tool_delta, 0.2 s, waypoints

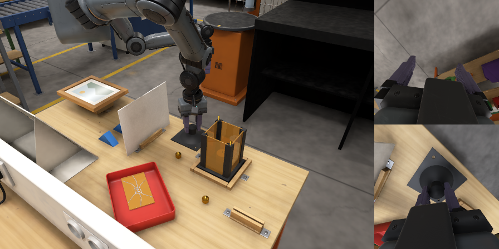R 16 636 846, 0 100 0, 97 0 25, 35. L 93 681 1463, 0 100 0, 25 0 -97, 94. Base. Camera 684, 0 59 81, 100 1 0

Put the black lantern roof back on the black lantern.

R500500471500500500490 L500500500 B500500500
